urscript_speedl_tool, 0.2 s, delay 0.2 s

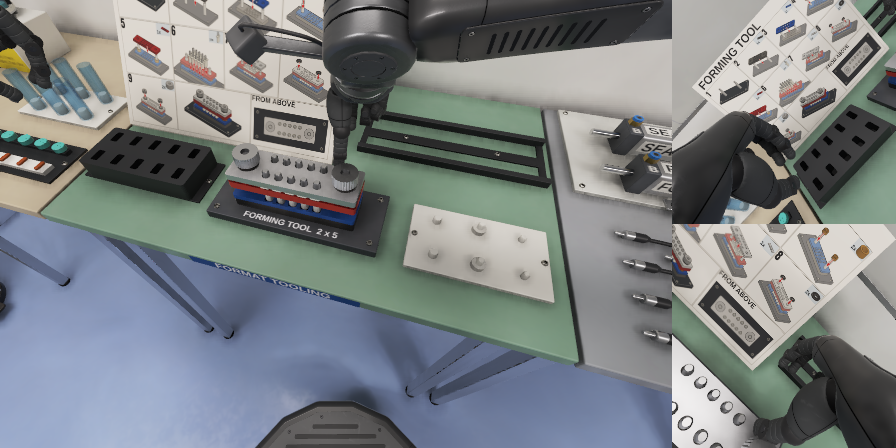R 14 293 356, -1 100 -1, 5 1 100, 69, tips 22 6 125, 24 89 125, 6 89 126, -10 40 66, -21 39 60. L -392 215 368, 4 100 7, -53 8 -85, 18, tips 15 -30 125, 24 -63 126, 6 -63 125, -10 -40 66, -21 -39 60. Camera 396, 0 82 58, 100 0 0

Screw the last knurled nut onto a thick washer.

speedl(in_tool([0.011, -0.066, -0.004, 0.00, 0.00, -0.39]), a=5) # right
rq_move(63) # right
set_thumb([-0.012, -0.013, -0.002]) # right
set_index([0.000, 0.000, 0.000]) # right
set_middle([0.000, 0.000, 0.000]) # right
set_ring([0.000, 0.000, 0.000]) # right
set_little([0.000, 0.000, 0.000]) # right
speedl(in_tool([0.002, -0.002, 0.000, 0.00, 0.00, 0.00]), a=5) # left
rq_move(207) # left
set_thumb([0.000, 0.000, 0.000]) # left
set_index([0.000, 0.000, 0.000]) # left
set_middle([0.000, 0.000, 0.000]) # left
set_ring([0.000, 0.000, 0.000]) # left
set_little([0.000, 0.000, 0.000]) # left
